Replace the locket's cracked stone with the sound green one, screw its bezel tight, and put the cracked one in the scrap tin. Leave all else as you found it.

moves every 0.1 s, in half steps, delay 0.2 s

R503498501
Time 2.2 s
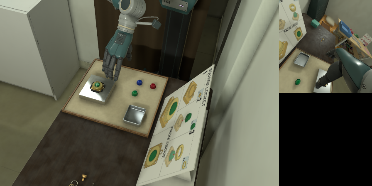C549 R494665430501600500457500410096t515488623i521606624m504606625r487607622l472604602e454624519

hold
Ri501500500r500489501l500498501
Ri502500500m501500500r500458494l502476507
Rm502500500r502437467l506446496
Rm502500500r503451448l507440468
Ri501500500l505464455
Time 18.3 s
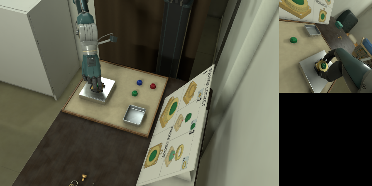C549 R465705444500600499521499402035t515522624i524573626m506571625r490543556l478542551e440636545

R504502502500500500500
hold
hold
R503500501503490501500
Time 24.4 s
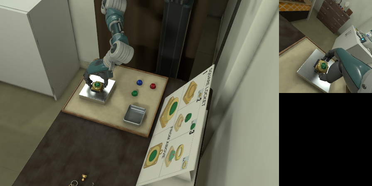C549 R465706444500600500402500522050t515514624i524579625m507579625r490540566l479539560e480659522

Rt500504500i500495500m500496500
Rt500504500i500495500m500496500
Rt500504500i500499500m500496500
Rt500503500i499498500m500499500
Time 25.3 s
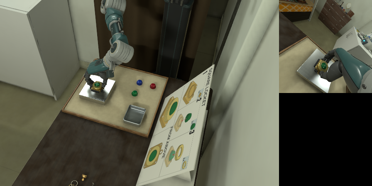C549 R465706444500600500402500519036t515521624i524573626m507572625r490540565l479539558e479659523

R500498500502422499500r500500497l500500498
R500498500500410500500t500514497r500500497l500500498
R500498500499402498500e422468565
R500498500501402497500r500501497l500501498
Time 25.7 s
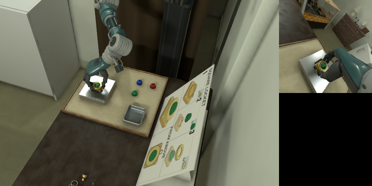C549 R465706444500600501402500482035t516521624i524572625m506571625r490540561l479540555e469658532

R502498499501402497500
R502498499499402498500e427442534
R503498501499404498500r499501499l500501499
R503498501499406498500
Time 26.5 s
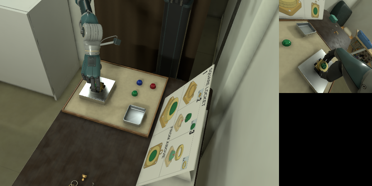C549 R465706444500600501509501400035t515522624i524572625m506571625r490542556l478541552e441637545

R500498500500430500500
R501498502502426499500
R502498499502418499500
R502498499502410499500
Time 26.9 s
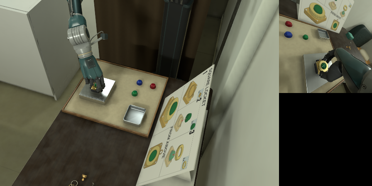C549 R465706443499600500557500418035t515522624i524572625m506571625r490543556l478542551e438631538

R503498501502404499500
R503498501502402499500e544488399
R503498501502402499500
R503496501503406501500
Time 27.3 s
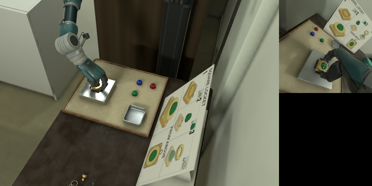C549 R465706443500600499595500469035t515522624i524572625m506572625r490543556l478542551e444632525

R504496502503416501500
R504496502503430501500
R503496501503450501500
R503496501501468502500
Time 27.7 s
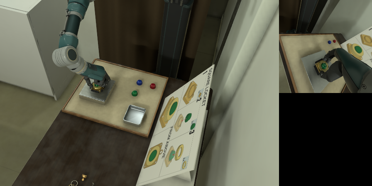C549 R466706443500600499594500535035t515522624i524572625m506571625r490543556l478542551e455628505

R504496502501484502500
hold
hold
hold
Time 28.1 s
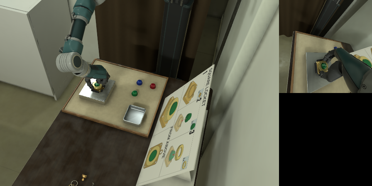C549 R466706443500600500581500559035t514522624i524572625m506572625r490543556l478542551e462627498

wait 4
R504498502500498500500t501509499i500494500m500496499
R504498502500496500500t500502500i500499500m500499500
Rt500499500i500501500m500501500
R502498503500500500500t500499500i500502500m500502500
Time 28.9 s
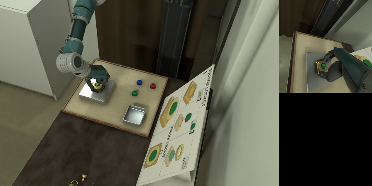C549 R466706443500600500580500559035t514522624i524572625m506572625r490543556l478542551e462627498

R502498503500512500500t500499500i500502500m500502500
R502498503498528501500t500498500i500503500m500503500
R502498503498550501500t500495500i500505500m500506500r500499502l500499501e459506541
R502496503498568501500r500496504l501498505
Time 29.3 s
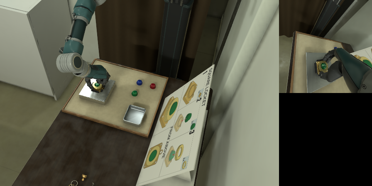C549 R466706443500600500582500558040t515519624i524575626m506574625r490543556l478542551e462627498

R501496502498586501500m500503500r500499505l500499503
R501498502498600501500r500499503l501499505
R501498502497606499500r500501504l500500503e442512601
R501496502497606499500l500500502
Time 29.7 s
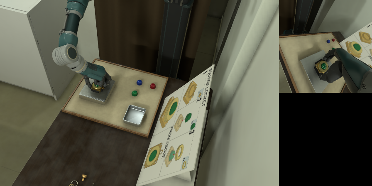C549 R466705443499600500599501514049t514515624i524579626m506579625r490541560l478541554e451629512

R501496502497596499500r500500503l500500502
R503498501498588501500
R503500501498580501500r500500502
R503498501496572500500r500499501l500499501
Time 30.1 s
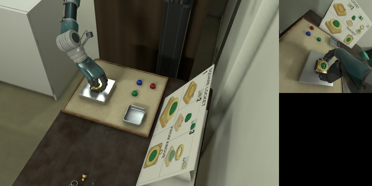C549 R465705444500600501581501442050t514515624i524579626m506579625r490541564l478540558e440631532

R504498502497568499500r500499501
R505498502500568500500l501499501
R505500502498570501500
R503500501498572501500
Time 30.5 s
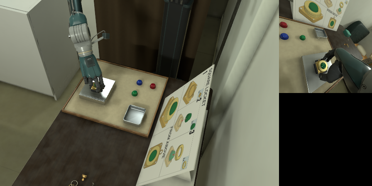C549 R465705444500600500539500408050t514515624i524579626m506579625r490540565l478539559e437630541

R503500501498580501500
R503500501499592503500
R503500501499602503500
R503500501499608503500
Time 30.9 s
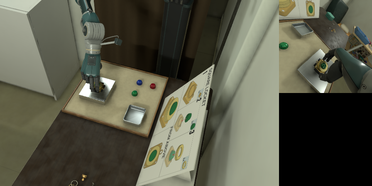C549 R465705444501600500485500401050t514515624i524579626m506579625r490540566l479539560e442639545

R504500502501608502500e578556447
R504502502501608502500
R504502502501604502500
R506504503501590502500e570520433
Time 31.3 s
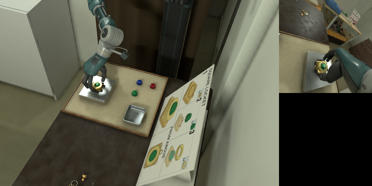C549 R465705444501600499421500439050t514515624i524579626m506579625r490540566l479539560e457652539

R506502503503574501500
R505502504503556501500
R504500502503538501500
R504500502503522501500
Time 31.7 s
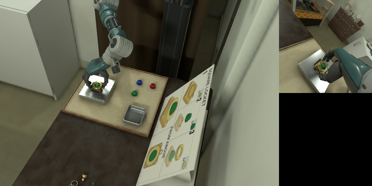C549 R465706444500600499400500496050t514515624i524579626m506579625r490540566l479539560e472657526

R503500501501512502500
hold
R503500501500502500500
hold
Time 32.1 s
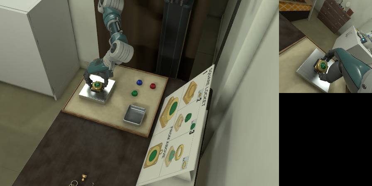C549 R466706444500600500402500522050t514515624i524579626m506579625r490540566l479539560e476658522

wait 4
R502498499
hold
hold
R501500502
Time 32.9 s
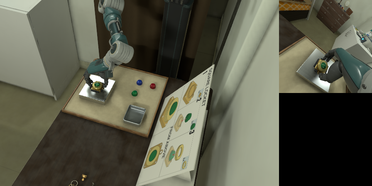C549 R466706444500600500403500523050t514515624i524579626m506579625r490540566l479539560e477658521

hold
Rt501505500i500495500m500495500
R503498501500496500500
Rt500505500i500494500m500495500
Rt500504500i500494500m500495500
Rt500504500m500496500
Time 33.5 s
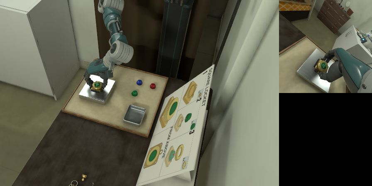C549 R465706444500600500402500521041t515519624i524575626m506575625r490540566l479539560e477658521

Rt500501500i499498500m500499500
Rt500506499i499496499m500498499r500500499l500500499
Rt501512497i499493498m500496498r500500497l500500497
R501500502500494500500t501514497i499492498m500494498l501500497
R500498500500484500500i499492498r500500497
R500498500500468500500t501510498m500496499r500500497l501501497
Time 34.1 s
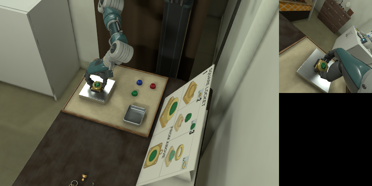C549 R465706444500600500402500521036t515521624i524572626m506572625r490540565l479539559e476658522

R500498500500450500500e460494534
R500498500500434500500i500493499r500500497l500500498
R500498500500418500500r500500497l500500498
R502498499500406500500t501512498m500496499l500500498e425474563
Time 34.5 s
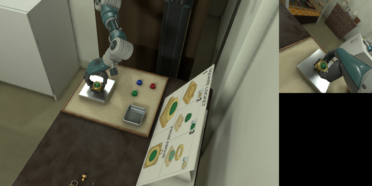C549 R465706444500600500400500498035t515521624i524572625m506571625r490540561l479540555e471657526

R502498499500402500500t501514498i499492499m500495499r500501498l500501498
R502498499501402497500t501515497
R502498499501404497500l500501499e430446542
R502498499499404498500i498491498r499501499l500501499
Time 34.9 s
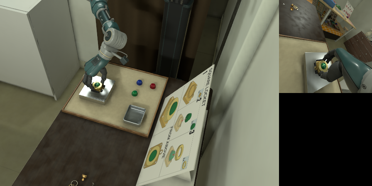C549 R465706444499600501422500437035t515521624i524571626m506570625r491540558l479540552e457652539

R502498499499404498500
R503500501501410497500
R503500501501420497500r500502499
R503500501501428497500
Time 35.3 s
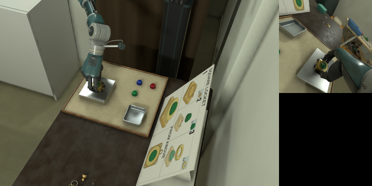C549 R465706444499600501474500403035t515522624i524572626m506571625r490541557l478541551e443640545

R503500501501434497500
R501500502502436499500e491468464
R503500501500436500500
R503500501500430500500
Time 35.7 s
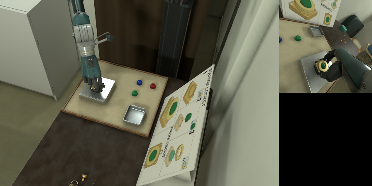C549 R465706443500600500537500407035t515522624i523572626m506571625r490543556l478541551e437630540

R503500501502422499500
R503498501502414499500
R503498501502406499500t500512498i500491498
R504498502503402501500t501514497i499490498m500494498
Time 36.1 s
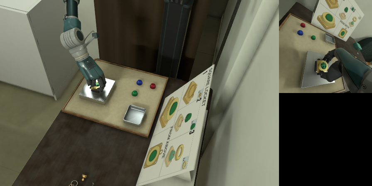C549 R465706443500600500578500438035t515522624i524572626m506571625r490543556l478541551e439629532

R505498502501402502500t500509499i499492499m500496499
R504498502501406502500
R504498502502416499500t501510498
R503498501503430501500t501511498
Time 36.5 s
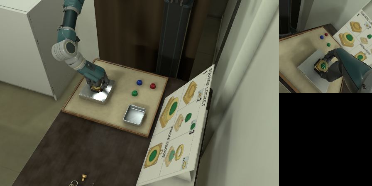C549 R465706443500600500600500503035t514521624i524572626m506571625r490543556l478541551e449629514

R501496502501448502500t501509498i500493498m500497499
R501496502501466502500t501510498m500496499
R501498502501484502500t501508498m500497499
Rt501509498i499493499m500496499
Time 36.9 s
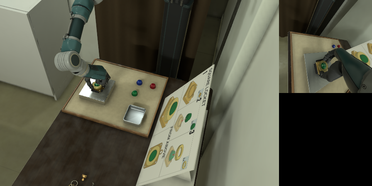C549 R466706443501600500585499553035t515521624i524572626m506571625r490543556l478541551e461627499

R502498503
Rt501511499i498492499m500495499
Rt502513498i498491498
Rt501509499i499493499m500496499
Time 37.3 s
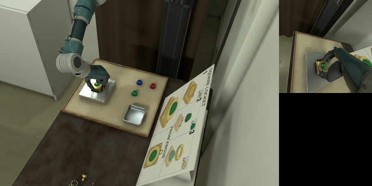C549 R466706443500600500581500559035t514521624i525572626m506571625r490543556l478541551e463626497

R501498502500496500500t500503500i500498500m500499500
Rt500499500i501501500m500501500
R504498502498496501500t500498500i500501500m500501500
R504498502498502501500t500498499i500501499m500502499
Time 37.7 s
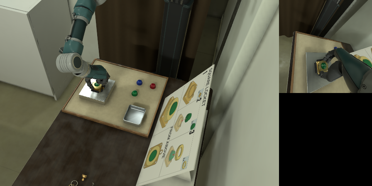C549 R466706443500600500580499559036t514521625i524573626m506572625r490543556l478541551e463626497

R502498503500514500500t500497500i500502500m500502500
R502498503500530500500t500494500i500507500m500506500r500499502l500499501e476498518
R504496502500550500500t501496500i500505500r500498504l500499503
R501496502498570501500t501497500r500499503l500499503
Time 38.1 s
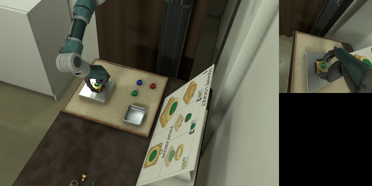C549 R465706443500600500582500557041t514519624i524575626m506574625r490543556l478541551e462626498

R501498502498588501500r500499506l501499505
R501496502498600501500i499499500
R503496501497606499500r500499505l500500503e439508603
R503496501496604500500r500500502l500500502
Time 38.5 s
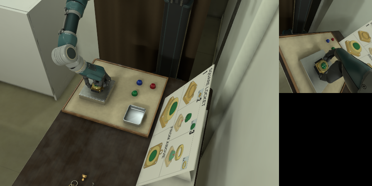C549 R465705443499600501599501512050t515514624i524580626m506579625r490541560l478540555e450628511

R504496502497594499500r500500502
R503498501498586501500
R503500501498578501500l500500501
R503498501497568499500
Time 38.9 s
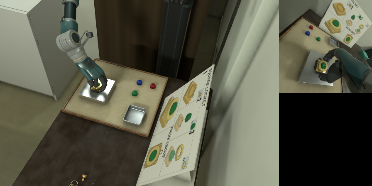C549 R465705443500600501581501441050t515514624i523579626m506579625r490540565l478539558e439629531

R504498502497564499500
R505498504498564501500
R505498502498566501500
R504498500498570501500
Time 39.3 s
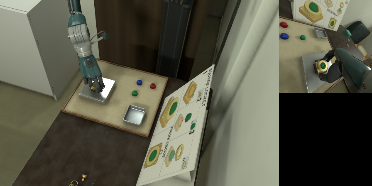C549 R465705443500600501540501408050t515514624i523579626m506579625r490540566l478539559e436627539

R503500501498576501500
R501500502498590501500
R503500501499602503500
R503500501499608503500
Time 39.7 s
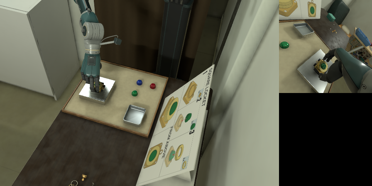C549 R465705444500600500489500401050t515514624i523579626m506579625r490540566l478539559e440635544

R503502501501608502500e573556450
R504502502501608502500
R505502502501604502500
R506502503501594502500e573526434
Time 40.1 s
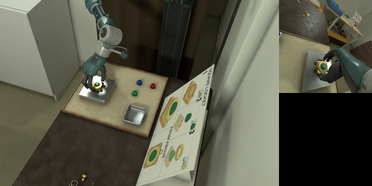C549 R465705444501600499423500436050t515514624i523579626m506579625r490540566l478539559e453649538

R505502504503578501500
R504502502503558501500
R505502502503542501500
R505500502501526502500
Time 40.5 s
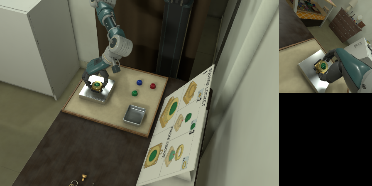C549 R465705444501600499400501499050t515514624i523579626m506579625r490540566l478539559e468655526

R503500501501514502500
hold
hold
R503498501500500500500
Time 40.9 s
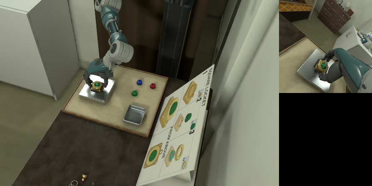C549 R465706444500600500402500521050t515514624i523579626m506579625r490540566l478539559e474656521

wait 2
Rt500501500i500499500
R503500501500498500500t500505500i500495500m500495500
R503500501500496500500
R501498502t500505500i500494500m500495500
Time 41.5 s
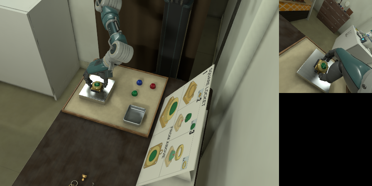C549 R465706444500600500402500522049t515515624i523578626m506579625r490540566l478539559e474656521

Rt500504500i500495500m500495500
Rt500504500m500496500
Rt500502500m500499500
Rt501508499i500495499m500498499r500500498l501500499
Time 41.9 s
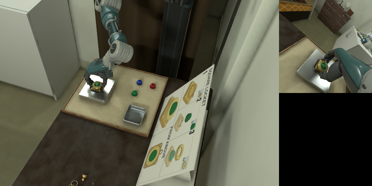C549 R465706444500600500402500520038t515519625i524573626m506572625r490540566l478539559e473656521

R503500501500498500500t501513497i499493498m500496498r500500497l501500497
R503500501500488500500t501514497i499492498m500495498r500500497
R501498502500474500500t501515497i499490498m500494498r500500497l501500497
R501498502500456500500t501510499i500492499m500496500r500500497e462494531
R501498502500438500500r500500497l500500498
R500498500500422500500t501510498r500500497l500500498
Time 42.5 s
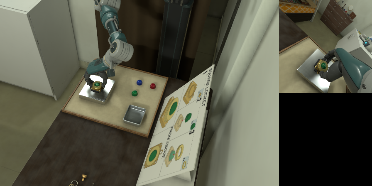C549 R465706444500600500401500511035t515521624i524572625m506571624r490540562l479540556e472656523

R502500499502410499500t501512498m500497499l500500498e430472558
R502500499500404500500t501511498r500501497l500501498
R502498499499402498500
R502498499501402497500t501512498l500501499
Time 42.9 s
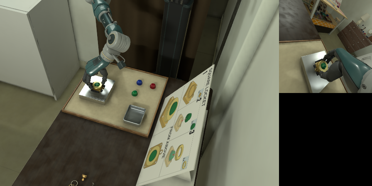C549 R465706444500600501410500457035t515521625i524571626m506570625r490540559l479540553e459652534

R502500499502402499500r499501499l500501499e436440534
R502500499499402498500i498492498
R503500501501404497500r500501499l500501499
R503500501501418497500
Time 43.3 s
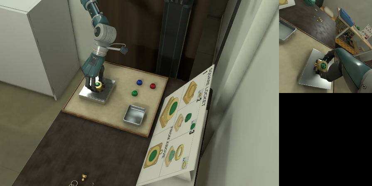C549 R465706444499600501461501408035t515521625i524571626m506570625r490541557l478541552e445642543

R501500502499432498500t501512497i499491498m500495498r500501499
R501500502499436498500t501514497i499490498m500494498
R500500500502438499500
R500500500502438499500t501514497
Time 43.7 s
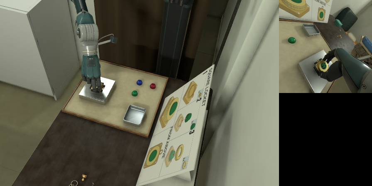C549 R465706443500600500522500402035t515521624i523572626m506571625r490542556l478542551e437630541

R503498501502436499500
R503498501502428499500
R503500501502418499500
R504500500502410499500t500512497m501496499
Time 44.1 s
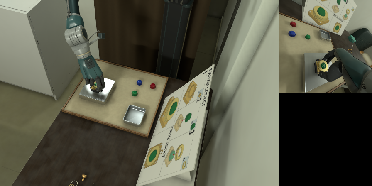C549 R465706443500600500563500423034t516522624i523572626m506570625r490543556l478542551e436626535

R503498501502406499500t500514497i499489498m501495499
R503498501502404499500
R504498502501402502500
R504498502501410502500t500512498i499490498
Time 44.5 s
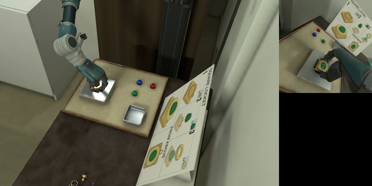C549 R465706443500600500597500476035t516522624i524572626m506571625r490543556l478542551e444629521

R503498501503422501500t501514497
R501496502503440501500t501512498m500495499
R501496502501456502500
R502498503499474503500
